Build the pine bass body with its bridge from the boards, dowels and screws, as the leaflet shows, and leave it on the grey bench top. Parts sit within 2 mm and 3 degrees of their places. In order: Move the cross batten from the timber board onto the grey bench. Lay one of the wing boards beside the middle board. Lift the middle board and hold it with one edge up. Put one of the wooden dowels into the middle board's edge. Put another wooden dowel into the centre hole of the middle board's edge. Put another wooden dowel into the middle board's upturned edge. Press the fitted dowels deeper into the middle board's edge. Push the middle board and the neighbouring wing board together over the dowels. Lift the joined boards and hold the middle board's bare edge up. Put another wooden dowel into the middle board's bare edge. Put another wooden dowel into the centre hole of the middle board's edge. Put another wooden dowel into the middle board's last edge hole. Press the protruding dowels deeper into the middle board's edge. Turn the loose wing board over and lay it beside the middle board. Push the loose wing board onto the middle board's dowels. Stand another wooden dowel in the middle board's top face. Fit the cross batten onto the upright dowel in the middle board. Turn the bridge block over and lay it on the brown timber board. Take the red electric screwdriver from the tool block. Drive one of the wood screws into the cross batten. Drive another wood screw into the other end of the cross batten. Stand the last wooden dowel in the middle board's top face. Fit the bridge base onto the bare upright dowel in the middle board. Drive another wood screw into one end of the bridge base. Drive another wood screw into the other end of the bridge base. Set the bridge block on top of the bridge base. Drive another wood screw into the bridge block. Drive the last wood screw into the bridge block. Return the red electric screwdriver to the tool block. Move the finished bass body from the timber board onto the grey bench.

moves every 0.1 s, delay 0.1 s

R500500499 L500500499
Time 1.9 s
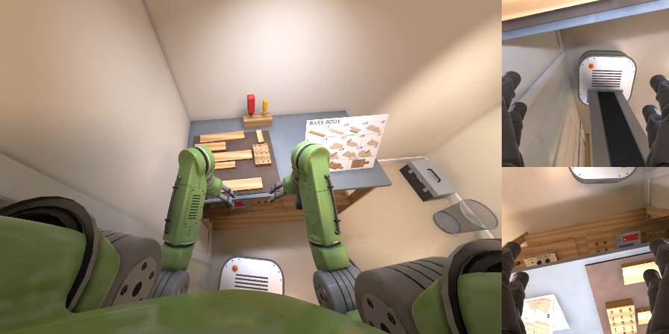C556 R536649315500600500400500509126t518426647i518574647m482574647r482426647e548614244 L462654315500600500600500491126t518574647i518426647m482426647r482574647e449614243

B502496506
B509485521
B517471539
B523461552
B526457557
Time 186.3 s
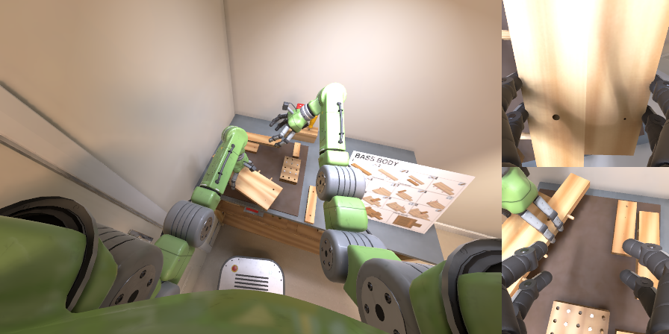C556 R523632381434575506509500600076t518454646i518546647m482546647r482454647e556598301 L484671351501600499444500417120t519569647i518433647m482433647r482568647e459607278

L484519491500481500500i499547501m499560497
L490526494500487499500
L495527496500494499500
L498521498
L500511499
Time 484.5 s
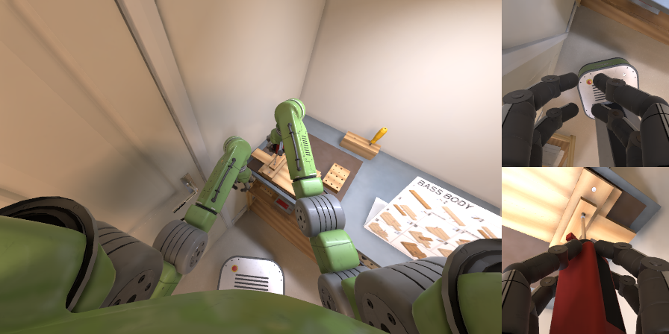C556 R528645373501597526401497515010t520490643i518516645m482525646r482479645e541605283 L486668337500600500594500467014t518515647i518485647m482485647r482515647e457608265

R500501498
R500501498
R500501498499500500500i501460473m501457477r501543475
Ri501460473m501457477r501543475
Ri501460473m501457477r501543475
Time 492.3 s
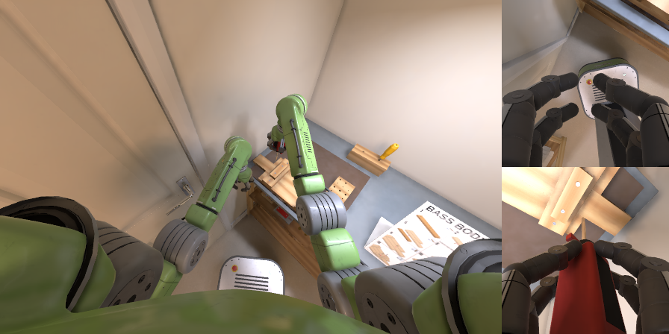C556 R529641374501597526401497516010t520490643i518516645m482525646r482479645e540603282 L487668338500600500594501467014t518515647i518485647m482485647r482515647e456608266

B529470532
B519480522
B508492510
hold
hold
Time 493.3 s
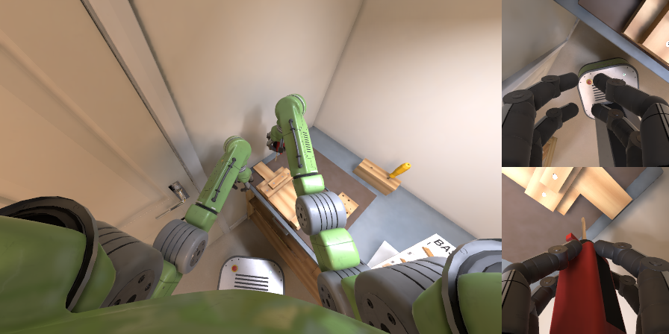C556 R528642373501597525401497516010t520490643i518516645m482525646r482479645e541603284 L486668337499600500594500467014t518515647i518485647m482485647r482515647e457608266

hold
hold
R511497496500504500500
R526498496500509500500
R541499495501514500500
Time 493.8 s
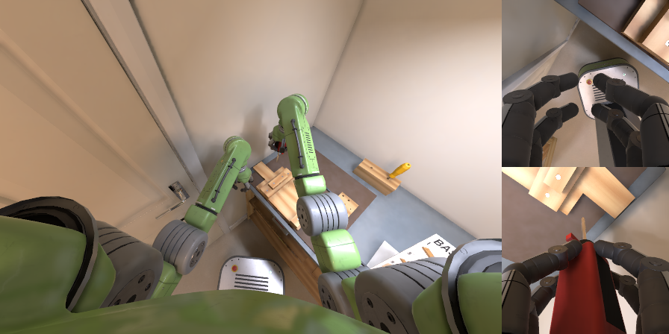C556 R532641373502597525402497520010t520490643i518516645m482525646r482479645e542603284 L487668337500600500594500467014t518515647i518485647m482485647r482515647e458608266

R549498494501518500500
R553497492500519500500
R553496491500519499500
R552497491501519499500
R551497492501519499500
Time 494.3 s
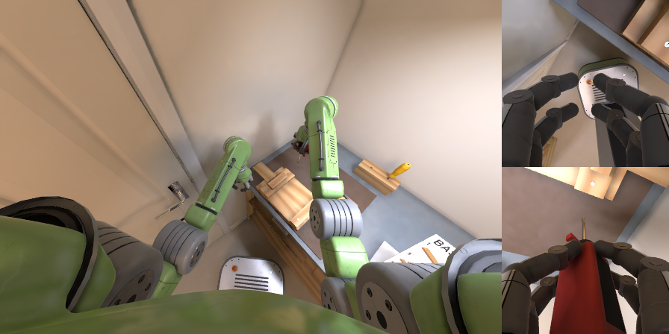C556 R558641370510597524414496550010t520490643i518516645m482525646r482479645e549603281 L486668337500600500594500467014t518515647i518485647m482485647r482515647e457608266

R551497493501520499500
R552497493501520499500
R552498492500519499500
R552497492500519499500
R552496492501519499500
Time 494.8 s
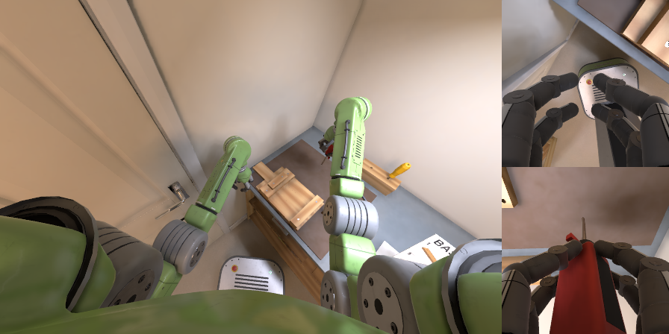C556 R587640366518596520437496577010t520490643i518516645m482525646r482479645e557602281 L486668337500600500594500467014t518515647i518485647m482485647r482515647e457608266

R552496492501519499500
R551496492501519499500
R551496493501519499500
R552497494501518499500
R552497496501517499500
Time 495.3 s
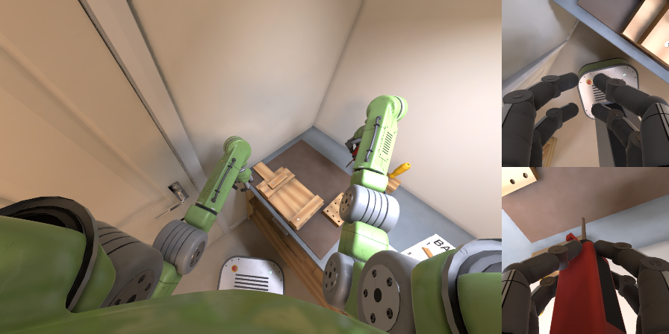C556 R616639363525596513468496595010t520490643i518516645m482525646r482479645e568598285 L486668337500600500594500467014t518515647i518485647m482485647r482515647e457608266

R551499501501513499500
R549501506501508499500
R544502510501504499500
R537502512
R528502510
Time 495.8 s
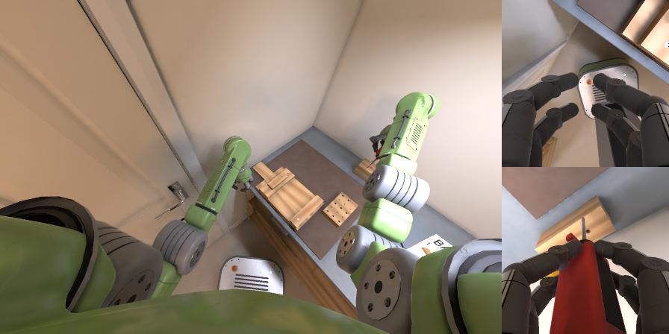C556 R642641365526596508485496599010t520490643i518516645m482525646r482479645e582590294 L486668337499600500594501467014t518515647i518485647m482485647r482515647e457608265

R519500507
R509498504
hold
hold
hold
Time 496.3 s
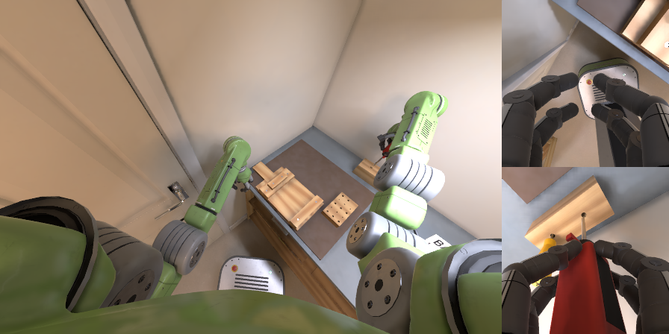C556 R650642368527596509485495599010t520490643i518516645m482525646r482479645e589586299 L486668337499600500594501467014t518515647i518485647m482485647r482515647e456608265

hold
hold
R498498500
R497498500
hold
hold
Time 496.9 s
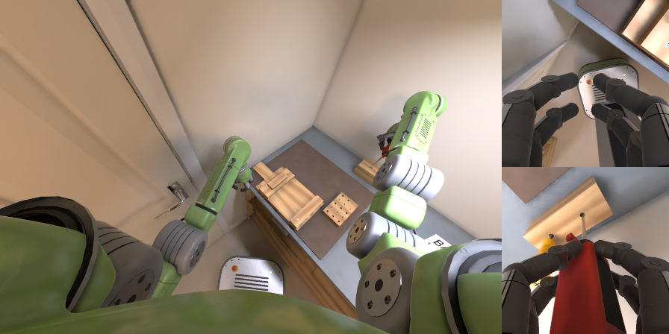C556 R649643369527596509485495599010t520490643i518516645m482525646r482479645e589586299 L486668337499600500594501467014t518515647i518485647m482485647r482515647e456608265

hold
R501501498
R503505498500500501500i501460473m501456476r501543474
R502507498
R500506499
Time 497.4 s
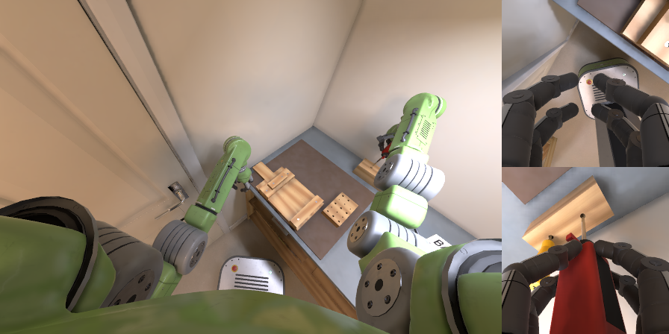C556 R651644369526596509485495599010t520490643i518516645m482525646r482479645e589586299 L486668337499600500594501467014t518515647i518485647m482485647r482515647e457608265

R499506499
R499506499i501460473m501456476r501543474
R498510498i501460473m501456476r501543474
R498514498i501460473m501456476r501543474
R499518499i501460473m501456476r501543474
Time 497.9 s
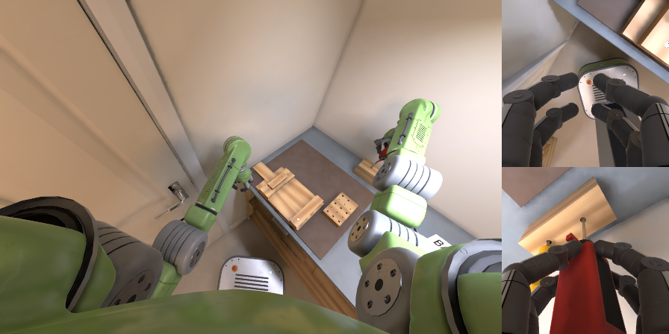C556 R651650369526596509485495599010t520490643i518516645m482525646r482479645e590588300 L486668337499600500594501467014t518515647i518485647m482485647r482515647e457608265

R499520499i501460473m501456476r501543474
R499518499i501460473m501456476r501543474
R498514499i501460473m501456476r501543474
R498509498i501460473m501456476r501543474
R498506498i501460473m501456476r501543474
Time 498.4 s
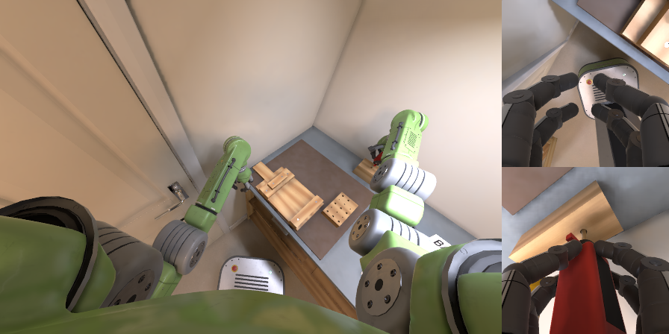C556 R651661369526596509485495599010t520490643i518516645m482525646r482479645e590592300 L486668337499600500594501467014t518515647i518485647m482485647r482515647e456608265

Ri501460473m501456476r501543474
Ri501460473m501456476r501543474
R498498498i501460473m501456476r501543474
Ri501460473m501456476r501543474
Ri501460473m501456476r501543474
Ri501460473m501456476r501543474
R498497498i501460473m501456476r501543474
R498497497i501460473m501456476r501543474
Ri501460473m501456476r501543474
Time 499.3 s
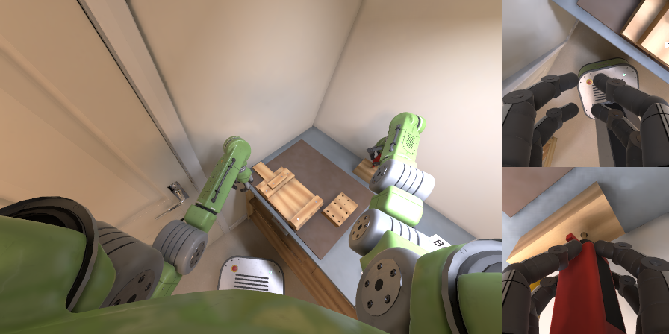C556 R651662369526596509485495599010t520490643i518516645m482525646r482479645e590593300 L486668337499600500594501467014t518515647i518485647m482485647r482515647e456608265

R498497497499500500500i501459473m501456476r501543474
Ri501459473m501456476r501543474
R498497498i501459473m501456476r501543474
R498498498t499516492i501471485m501469487r501531486
Rt500504498i500493497m500492498r500508498
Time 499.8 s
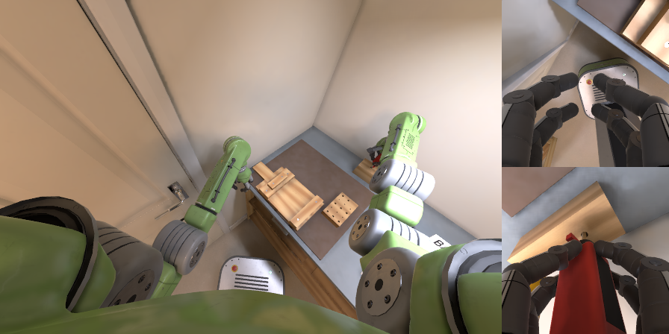C556 R651662369526596509485495599010t520490643i518516645m482525646r482479645e590592300 L486668337499600500594501467014t518515647i518485647m482485647r482515647e456608265

R498499498t500499500i500501500m500501500r500499500
Rt500499500i500501500r500499500
Rt499498500i500501500m500501500r500499500
Rt499498500i500502500m500501500r500498500
Rt499489501i500509500m500506500r500493500
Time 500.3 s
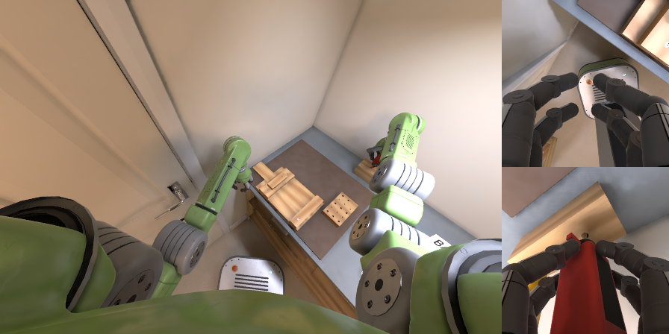C556 R651663369526596508485496599015t520487644i518518645m482529646r482476646e590592300 L486668337499600500594501467014t518515647i518485647m482485647r482515647e456608265

Rt499479502i500517501m500513500r500486500
Rt499474502i500520501m500521500r500480500
R498495498t499481501i500517501m500516500r500485500
R499491499i500510500m500507500r500493500
R498487499i500504500m500498500r500499500
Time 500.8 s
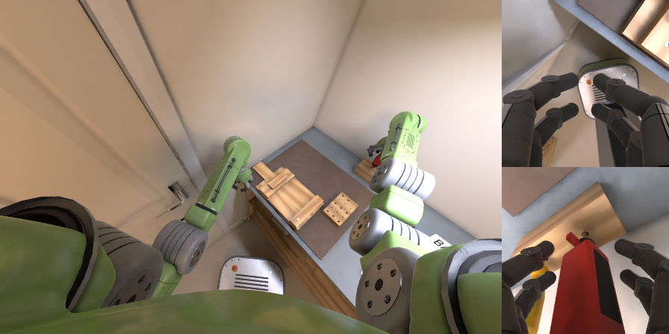C556 R651661369526596508485495599064t519460646i518540647m482548646r482457646e591592300 L486668337499600500594501467014t518515647i518485647m482485647r482515647e457608265

R497486498m500495500r500501500
R494485498m500495500
R490484497m500496500r500501500
R482486496
R475488495
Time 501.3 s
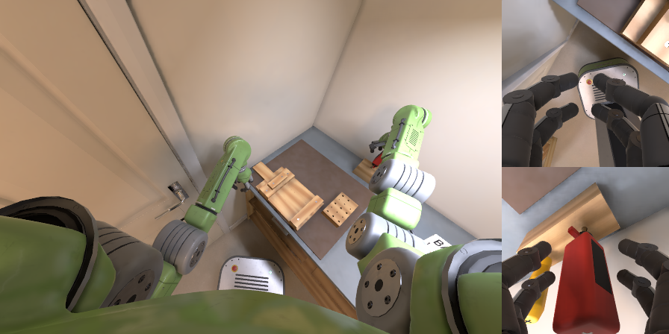C556 R648654368526596509485495599067t518458646i518542647m482543646r482457646e589591299 L486668337499600500594501467014t518515647i518485647m482485647r482515647e457608265

R468491491
R462494486
R457498479
R456499472
R457501468 L499499499
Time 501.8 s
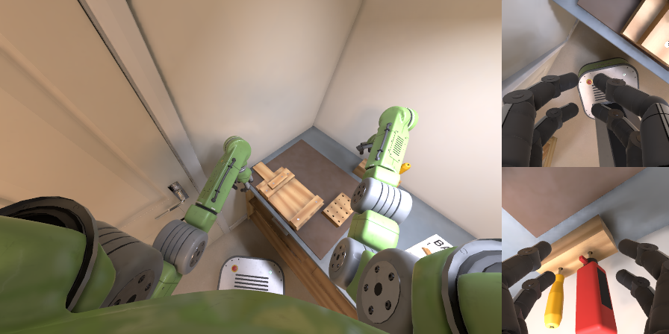C556 R630651361527596509485495599067t518458646i518542647m482542647r482458647e577598290 L486668337499600500594501467014t518515647i518485647m482485647r482515647e457608265

R460503471499500501500
R465505482498498502500
R466507494497494503500
R459511500497491505500
R451513500496489505500
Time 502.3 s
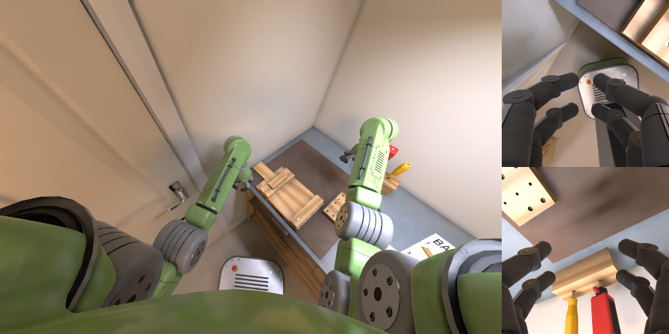C556 R610653352524597509479496598067t518458646i518542647m482542647r482458646e565604277 L486668338499600500594501467014t518515647i518485647m482485647r482515647e457608266

R447513499496489505500
R447512498497489505500
R447512498497489506500
R447512499496488506500
R448513500496488506500
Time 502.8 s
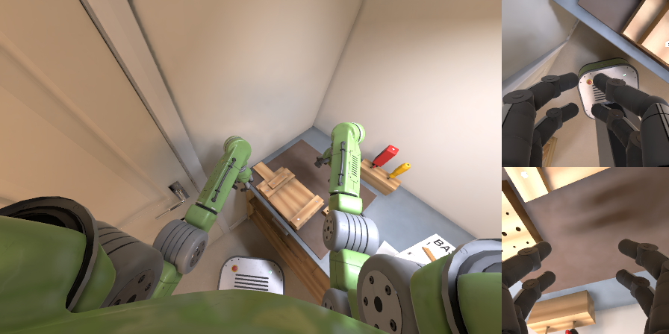C556 R582660352514599507459499591067t518458646i518542647m482542647r482458647e557606273 L486668338499600500594501467014t518515647i518485647m482485647r482515647e457608266

R448513500497489506500
R448513499497489505500
R448513499497489505500
R447513499497489505500
R449511499497491505500
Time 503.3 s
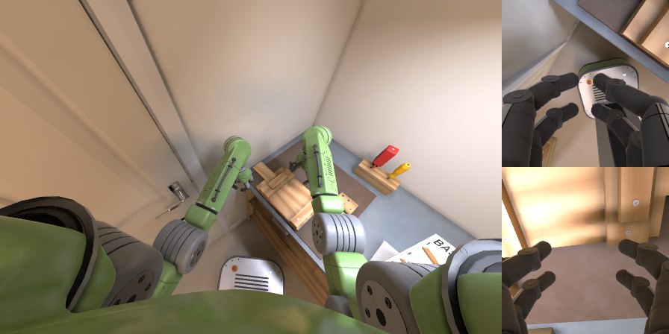C556 R554668352504600502441501581067t518458646i518542647m482542647r482458647e550607273 L486668337499600500594501467014t518515647i518485647m482485647r482515647e457608266

R455509499498494503500
R461508499500497502500
R469506499
R479503499
R490501499
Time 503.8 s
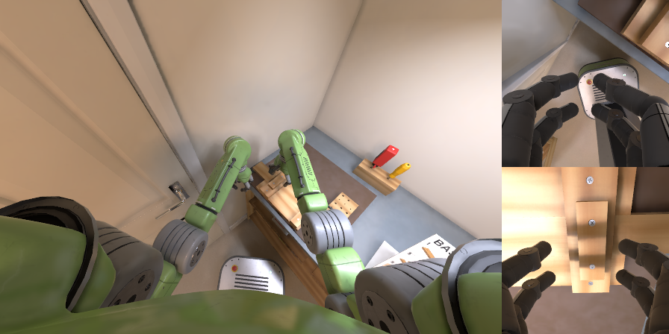C556 R533672351501600500435500576067t518458646i518542647m482542647r482458647e544607275 L486668337500600500594500467014t518515647i518485647m482485647r482515647e457608266

hold
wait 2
R500499499
hold
R501500500
hold
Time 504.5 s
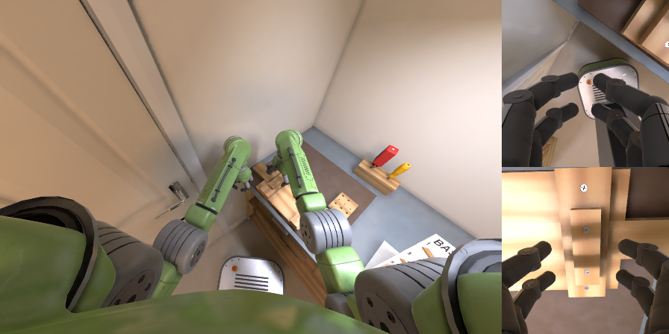C556 R531673352500600500435500576067t518458646i518542647m482542647r482458647e543607275 L486668338500600500594500467014t518515647i518485647m482485647r482515647e457608266

hold
R501500499i500501500
R500504499t500494500i500506500m500506500r500494500
R500509499
R499514499500501500500i500505500r500495500
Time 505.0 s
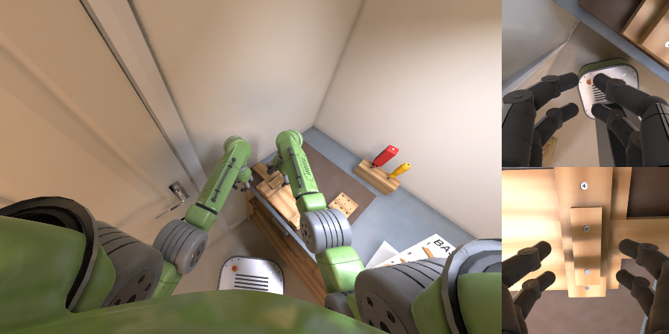C556 R532674352500600500435500576070t518457646i518543647m482543647r482457647e543608275 L486668338500600500594500467014t518515647i518485647m482485647r482515647e457608266

R499518499
R500519499500500500500
R501519499
R500516498
R500512499
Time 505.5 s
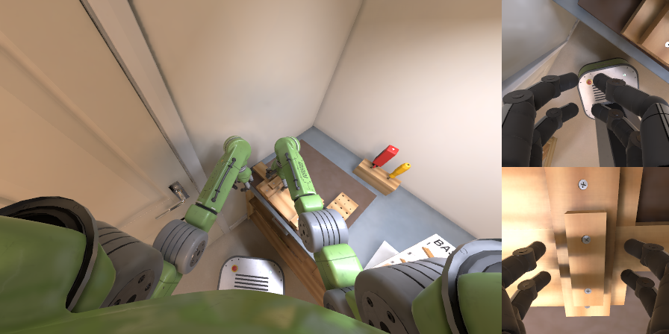C556 R532683352500600500436501576079t518452646i518548647m482548647r482452647e543611276 L486668338500600500594500467014t518515647i518485647m482485647r482515647e457608266

R500506499
hold
hold
hold
Rt500507501i500495500m500494500r500506500
Rt500513501i500489500m500489500r500511500
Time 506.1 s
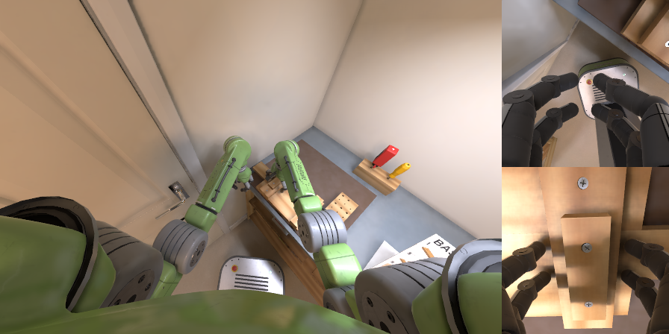C556 R532687352500600500436500576079t518453646i518548647m482548647r482452647e543613276 L486668338500600500594500467014t518515647i518485647m482485647r482515647e457608266

Rt500512500i500488500m500488500r500512500
Rt500511500i500488500m500488500r500512500
Rt500505499i500492499m500492499r500508499
Rt500519495i500473493m500473493r500526493
Rt500532489i500456484m500456484r500542484
Rt500535487i500452480m500452480r500546481
Rt500534488i500453481
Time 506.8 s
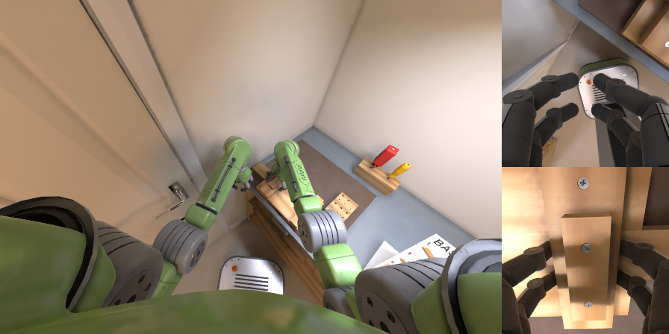C556 R532687352500600500435500576057t518464646i518537646m482537646r482465646e543613276 L486668337500600500594500467014t518515647i518485647m482485647r482515647e457608266

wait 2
R499497499
R499496499
R500492499
R500488500
R500484499
R500481498
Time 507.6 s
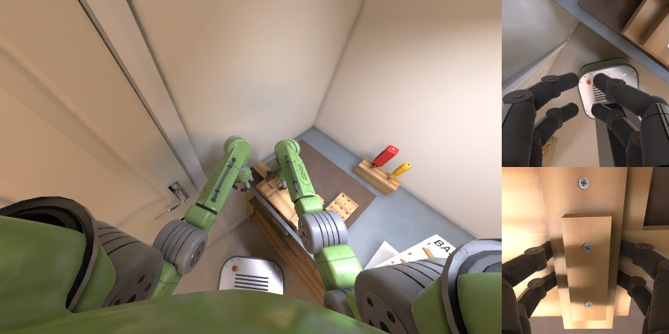C556 R532684351500600501435499576056t518465646i518537646m482537646r482465646e543612275 L486668337500600500594500467014t518515647i518485647m482485647r482515647e457608265

R501477497
R502476497
R502478497
R501482497
R500489498
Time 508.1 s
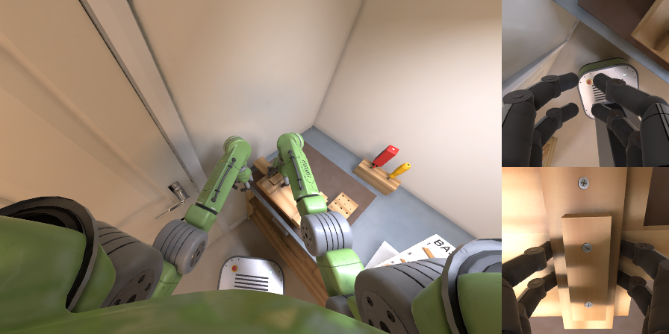C556 R532674351499600501436498576056t518465646i518537646m482537646r482465646e544609273 L486668337500600500594500467014t518515647i518485647m482485647r482515647e457608266

R501495498
hold
hold
R499497499498500499500
R499497499498500498500
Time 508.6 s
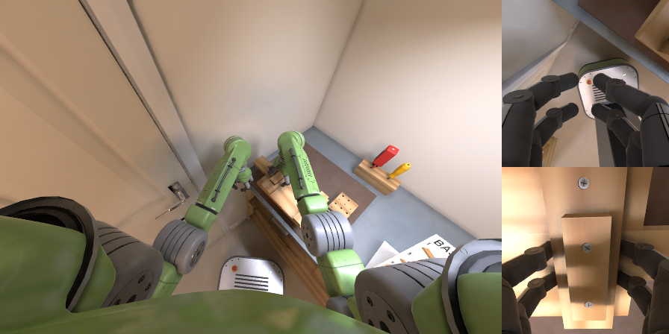C556 R533673351499600501436499576056t518465646i518537646m482537646r482465646e544608273 L486668337500600500594500467014t518515647i518485647m482485647r482515647e457608266

R506496499
R517495499499499499500
R530494500499498499500
R542493501
R549493501498498499500
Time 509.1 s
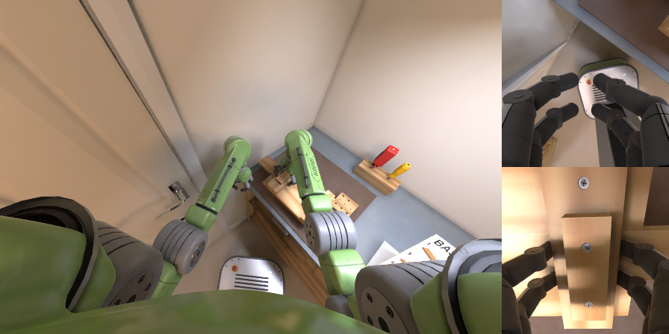C556 R542672351500600500434500575056t518465646i518537646m482537646r482465646e546607274 L486668337500600500594500467014t518515647i518485647m482485647r482515647e457608266

R550492502498497499500
R549492502499497498500
R549492501499498498500
R549492501499498498500
R549492502499498498500
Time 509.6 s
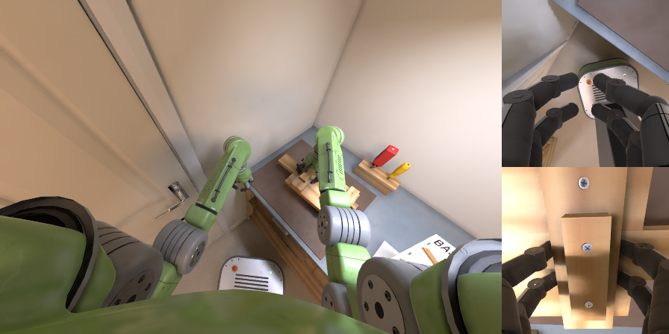C556 R569670353499600499431500572056t518465646i518537646m482537646r482465646e554607276 L486668337500600500594500467014t518515647i518485647m482485647r482515647e457608265

R549492502499497498500
R549492501499497498500
R549492500
R548492498500498498500
R548492493500498498500
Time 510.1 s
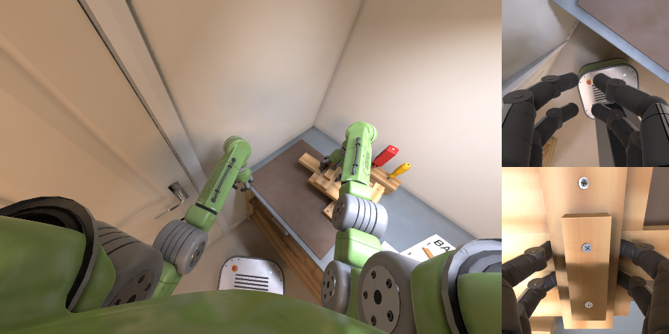C556 R595667354499600499428500569056t518465646i518537646m482537646r482465646e565605282 L486668337499600500594501467014t518515647i518485647m482485647r482515647e457608265

R546493486499498498500
R544494480
R542495474
R539496470
R536497467
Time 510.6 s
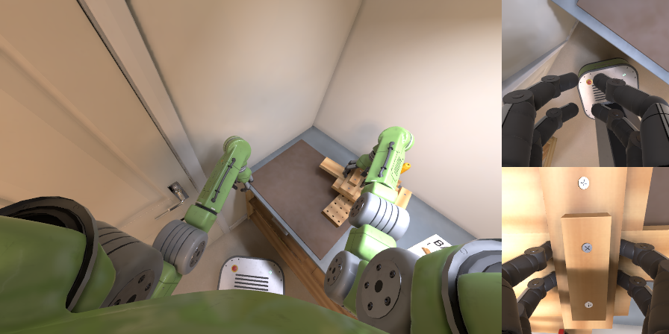C556 R620666345499600500426500567056t518465646i518537646m482537646r482465646e576604282 L486668337499600500594501467014t518515647i518485647m482485647r482515647e456608265

R535497466
R535497465
R535497467
R532497469
R528497472
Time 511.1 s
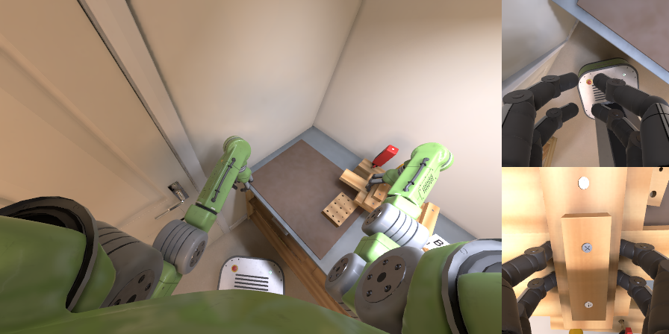C556 R640667328499600500426500567056t518465646i518537646m482537646r482465646e583605275 L486668337499600500594501467014t518515647i518485647m482485647r482515647e456608266

R523497476
R518496481
R513496486
R508496490
hold
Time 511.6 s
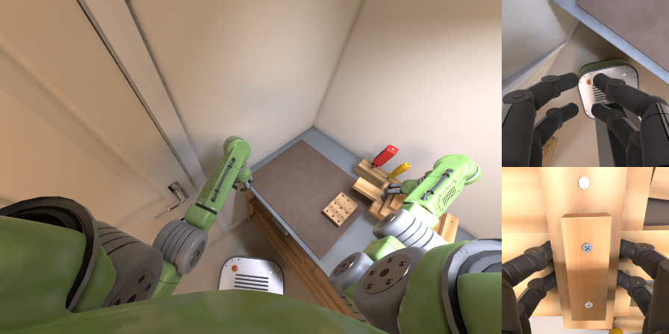C556 R651667318500600500426500567056t518465646i518537646m482537646r482465646e589605271 L486668337499600500594501467014t518515647i518485647m482485647r482515647e456608266

hold
hold
hold
hold
R498495499
R497495499
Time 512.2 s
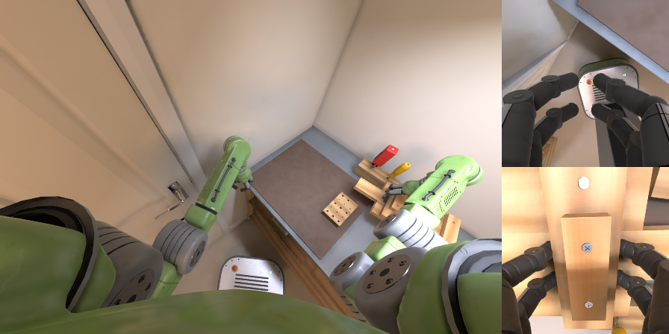C556 R651667317500600500426500567056t518465646i518537646m482537646r482465646e589605271 L486668337499600500594501467014t518515647i518485647m482485647r482515647e456608266

hold
hold
hold
hold
R500501498
R500507497500500499500
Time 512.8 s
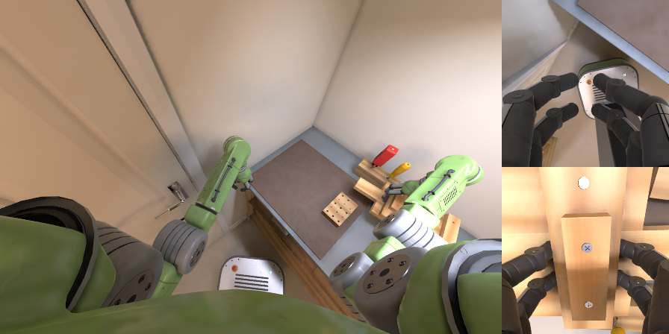C556 R651667318500600500426500567056t518465646i518537646m482537646r482465646e589605271 L486668337499600500594501467014t518515647i518485647m482485647r482515647e456608266

R499512497
R499515498
R499517499500500499500
R498517499
R498515499500500499500
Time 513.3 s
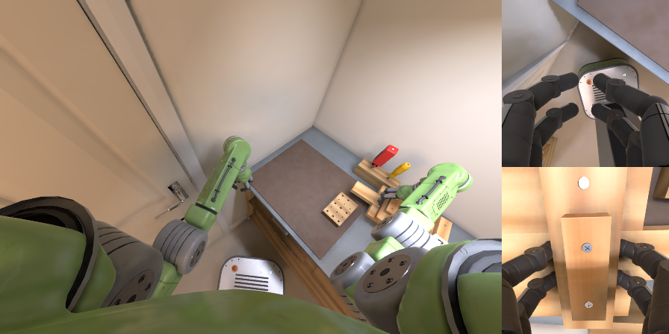C556 R652677317499600501426498567056t518465646i518537646m482537646r482465646e590608271 L486668337499600500594501467014t518515647i518485647m482485647r482515647e456608266

R498513499
R499510499500500499500
R499507499
R499503499
R498502499
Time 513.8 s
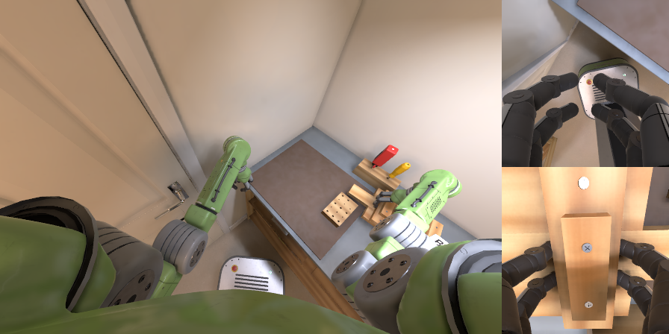C556 R652685317498600502426497567056t518465646i518537646m482537646r482465646e590611271 L486668337499600500594501467014t518515647i518485647m482485647r482515647e456608266

R498501499
R498500499
R499499499
R499499499500499499500
hold
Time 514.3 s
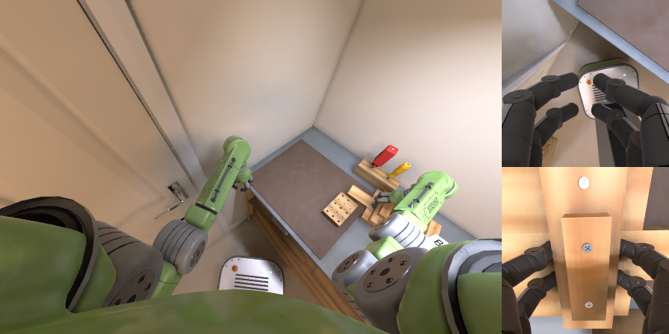C556 R652687317498600502426497567056t518465646i518537646m482537646r482465646e590612271 L486668337499600500594501467014t518515647i518485647m482485647r482515647e456608266

hold
R498499499t500527492i500461487m500461487r500537487
R498501499501500501500t500510498i500484497m500484497r500515497
Rt500499500i500500501m500500501r500500501
R498501499500500500500t500499500i500501500m500501500r500499500
R498499499t500499500i500501500m500501500r500499500
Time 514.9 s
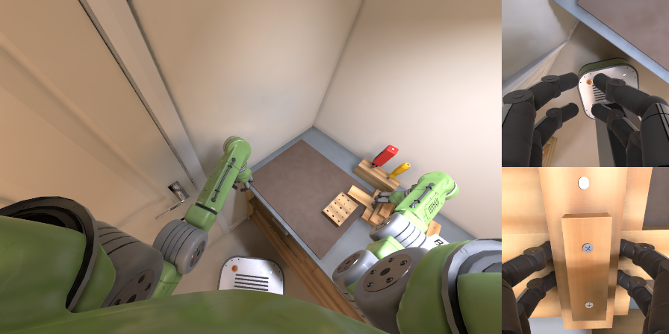C556 R652687318498600503426496567059t518463646i518538646m482538646r482464646e591612271 L486668338499600500594501467014t518515647i518485647m482485647r482515647e457608266

R499496499t500499500i500502500m500502500r500499500
R499489499t500495500i500505500m500504500r500495500
R499482499t500490500i500509500m500509500r500490500
R498478498t500492500i500507500m500507500r500492500
R497476499499500499500t500496500i500503500m500504500
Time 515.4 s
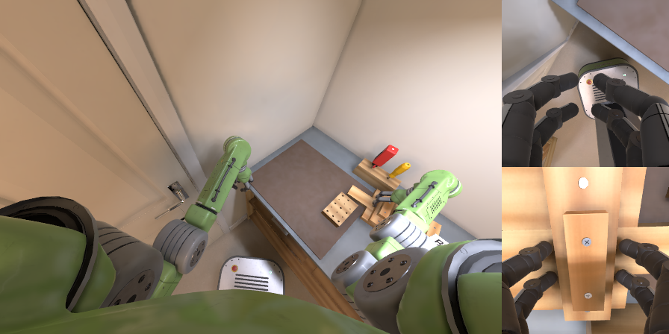C556 R652683317498600503426497567071t518457646i518544647m482543647r482458647e590611271 L486668338499600500594501467014t518515647i518485647m482485647r482515647e457608266

R494478503497500497500
R488482509494500494500
R480488518492500492500
R472495525491500491500
R468499528491500491500
